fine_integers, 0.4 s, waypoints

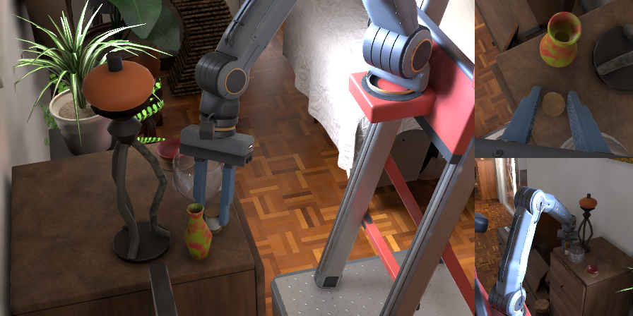R 553 355 37, 18 25 -95, 82 -57 1, 39. Camera 720 1493 1014, -15 -79 -59, -97 22 -4
55325,35513,3748,-26304,-13790,-4229,3941

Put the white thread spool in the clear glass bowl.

55211,35329,4534,-26298,-13794,-4247,2658
